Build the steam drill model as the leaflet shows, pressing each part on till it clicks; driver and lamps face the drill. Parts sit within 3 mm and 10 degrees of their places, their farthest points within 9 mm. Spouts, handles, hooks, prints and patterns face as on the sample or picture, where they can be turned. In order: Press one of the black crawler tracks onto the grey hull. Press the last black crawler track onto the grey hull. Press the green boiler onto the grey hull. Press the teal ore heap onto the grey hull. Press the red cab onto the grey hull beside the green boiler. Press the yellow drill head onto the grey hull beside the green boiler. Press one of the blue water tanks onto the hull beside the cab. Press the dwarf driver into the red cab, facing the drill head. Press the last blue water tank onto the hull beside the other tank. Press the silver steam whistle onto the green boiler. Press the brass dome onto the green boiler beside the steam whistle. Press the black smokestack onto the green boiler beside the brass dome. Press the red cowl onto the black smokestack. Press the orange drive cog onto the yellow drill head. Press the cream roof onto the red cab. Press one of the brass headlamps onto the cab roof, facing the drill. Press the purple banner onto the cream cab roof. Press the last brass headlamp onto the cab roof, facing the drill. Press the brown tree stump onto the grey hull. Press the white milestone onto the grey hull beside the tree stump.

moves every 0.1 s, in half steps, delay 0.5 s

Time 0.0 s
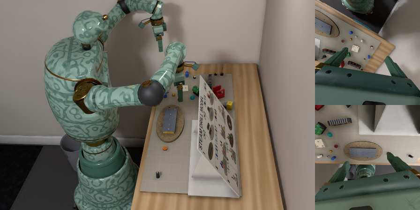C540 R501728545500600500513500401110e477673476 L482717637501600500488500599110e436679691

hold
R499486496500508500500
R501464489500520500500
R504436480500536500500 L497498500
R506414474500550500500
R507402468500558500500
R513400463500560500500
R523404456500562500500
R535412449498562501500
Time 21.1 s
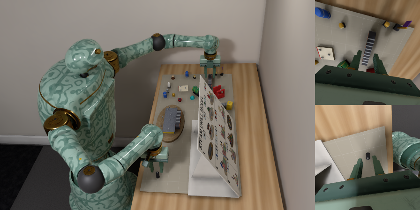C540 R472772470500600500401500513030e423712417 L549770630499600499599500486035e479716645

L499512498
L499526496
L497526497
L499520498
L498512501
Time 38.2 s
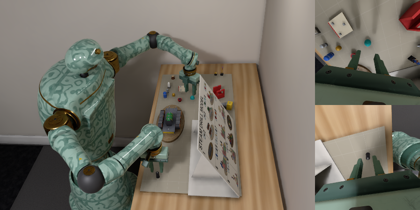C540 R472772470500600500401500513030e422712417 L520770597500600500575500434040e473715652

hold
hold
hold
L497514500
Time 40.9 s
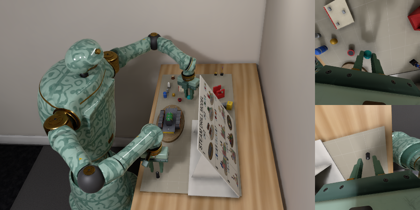C540 R472772470500600500401500513030e423712417 L515773589500600500581500442022e475717650

L441466400498490501500
L441468400498492501500
L440484399500492500500
L441506403500490500500
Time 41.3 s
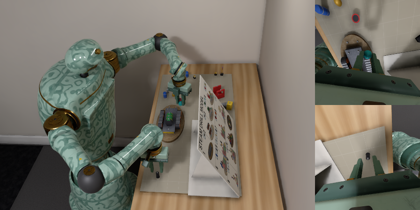C540 R472772470500600500401500513030e423712417 L503765568501600500585499448022e484712638

L454544421498490501500
L469576445497492500500
L484578472497494500500
L492562488497496500500
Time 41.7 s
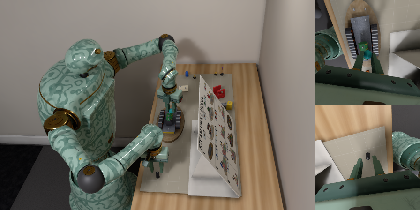C540 R472772470500600500401500513030e423712417 L490758547500600500589500454022e492704619

L496542498
L498524501
hold
hold
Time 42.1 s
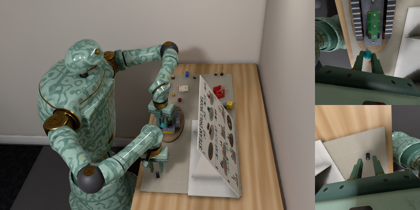C540 R472772470500600500401500513030e423712417 L481764531500600501591501459022e495707600

hold
hold
hold
L500504500503500500500
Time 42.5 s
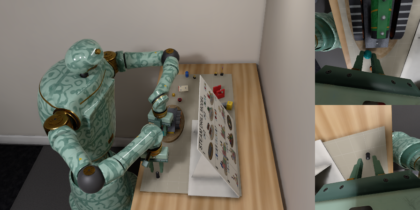C540 R472772470500600500401500513030e423712417 L479776528500600500592500461022e495714598

L500508500
L497508500
L497508500
L498508501
L500510500
L498512501
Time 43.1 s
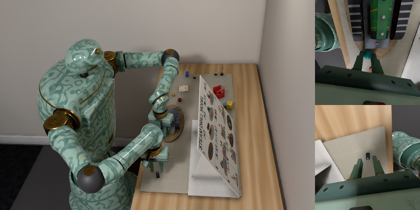C540 R472772470500600500401500513030e423712417 L480777528500600501592500461022e495714598

L498516501
L498522501
L498526501
L498528501
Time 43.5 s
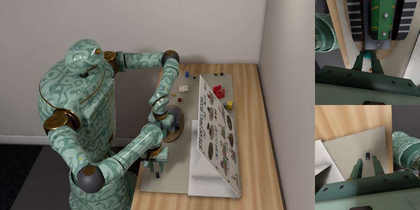C540 R472772470500600500401500513030e423712417 L479779528500600501592500461022e495715597

L498526501
L498526501501500502500
hold
L498524501
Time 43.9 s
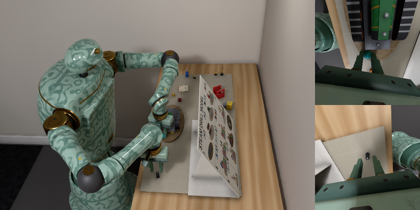C540 R472772470500600500401500513030e423712417 L479780528501600501592500461022e495716597

L498514501
L498504501
L498500501
L498500501500500500512
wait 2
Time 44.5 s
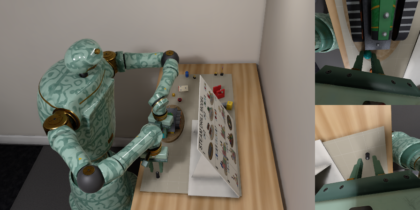C540 R472772470500600500401500513030e423712417 L479780528501600501592500462022e495716597

hold
hold
hold
L500496500
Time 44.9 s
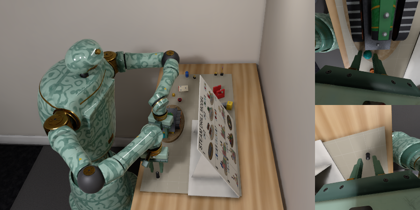C540 R472772470500600500401500513030e423712417 L479780528501600501592500462035e495715597

L500476503
L503456510500504500527
L516444537500512500500
L527444566500518500500
L537452587500522500500
L542462596500522500500
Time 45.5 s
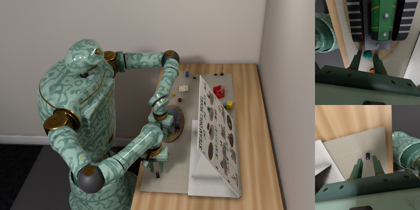C540 R472772470500600500401500513030e423712417 L479780528500600501592500462035e495715597

L552472595501522502500
L561478593501524502500
L571482586500524500500
L580486582500524500500
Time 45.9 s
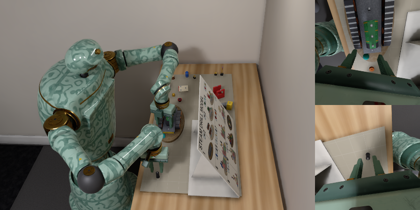C540 R472772470500600500401500513030e423712417 L483769536501600501589500455062e494708606

L586492573502524499500
L591496567502524499500
L593496563500522500500
L596496563500522500500
